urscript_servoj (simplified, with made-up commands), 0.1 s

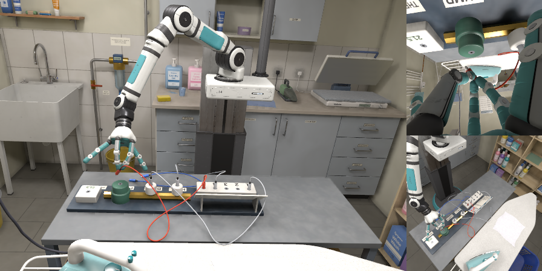R joints 53 55 93 -93 -36 21, 575 -436 150, 71 4 -71, 61 49 63, 5, tips 0 -10 146, 113 -36 129, 7 8 147, -7 9 147, -113 -36 129. Torso joints 892. Base. Camera 1527 -186 706, -91 5 -40, 3 100 6
servoj([0.9224, 0.9591, 1.6301, -1.6255, -0.6249, 0.3588])
rq_move(246)
set_thumb([0.000, -0.010, 0.146])
set_index([0.113, -0.036, 0.129])
set_middle([0.007, 0.008, 0.147])
set_ring([-0.007, 0.009, 0.147])
set_little([-0.113, -0.036, 0.129])
set_torso([0.892])
set_base([0.000, 0.000, 0.0000])

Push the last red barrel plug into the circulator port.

servoj([0.9616, 1.0197, 1.5685, -1.6582, -0.7531, 0.4597])
rq_move(250)
set_thumb([0.000, -0.010, 0.147])
set_index([0.113, -0.037, 0.129])
set_middle([-0.007, 0.006, 0.141])
set_ring([0.007, 0.007, 0.141])
set_little([-0.113, -0.037, 0.129])
